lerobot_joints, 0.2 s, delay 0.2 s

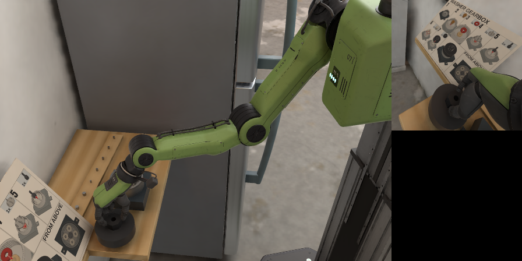R joints 34 -9 59 -55 -6, 667 -44 69, 1 7 -100, 99 17 2, 20, tips 15 22 124, 16 71 125, 6 44 70, -10 40 62. Torso joints 846. Camera 570 655 951, -14 -75 -65, -98 19 -1
{"j1.pos": 33.5, "j2.pos": -9.0, "j3.pos": 58.8, "j4.pos": -54.8, "j5.pos": -5.9, "grip.pos": 21, "thumb_x.pos": 14.8, "thumb_y.pos": 22.3, "thumb_z.pos": 124.2, "index_x.pos": 15.7, "index_y.pos": 70.8, "index_z.pos": 125.3, "middle_x.pos": 6.1, "middle_y.pos": 43.6, "middle_z.pos": 70.2, "ring_x.pos": -9.8, "ring_y.pos": 40.1, "ring_z.pos": 62.4, "t1.pos": 846.5}

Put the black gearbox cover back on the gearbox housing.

{"j1.pos": 34.1, "j2.pos": -9.5, "j3.pos": 71.4, "j4.pos": -67.8, "j5.pos": -5.8, "grip.pos": 5, "thumb_x.pos": 16.1, "thumb_y.pos": 40.4, "thumb_z.pos": 120.1, "index_x.pos": 17.3, "index_y.pos": 54.0, "index_z.pos": 121.3, "middle_x.pos": 6.2, "middle_y.pos": 43.6, "middle_z.pos": 65.7, "ring_x.pos": -9.8, "ring_y.pos": 40.6, "ring_z.pos": 58.1, "t1.pos": 846.6}
